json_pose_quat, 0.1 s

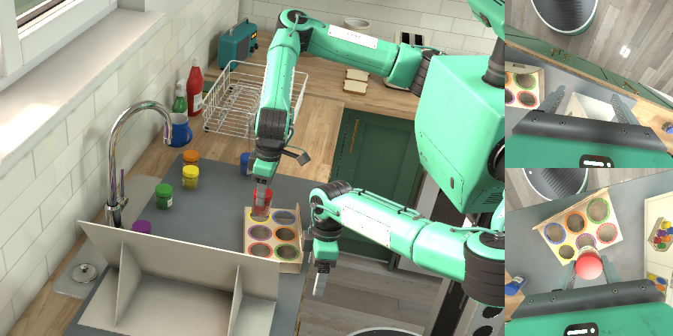R 570 -70 189, 0 0 -100, 45 89 1, 47. L 508 200 164, 1 0 -100, 20 98 0, 90. Base. Camera 935 1098 1071, -23 -81 -55, -97 21 9
{"right": {"position": [0.570, -0.070, 0.189], "rotation": [0.002, 0.232, 0.973, 0.002], "gripper": 0.047}, "left": {"position": [0.508, 0.200, 0.164], "rotation": [0.004, 0.098, 0.995, 0.000], "gripper": 0.090}, "base": [0.000, 0.000, 0.000]}

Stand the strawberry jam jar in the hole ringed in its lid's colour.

{"right": {"position": [0.576, -0.029, 0.179], "rotation": [0.001, 0.153, 0.988, 0.002], "gripper": 0.036}}
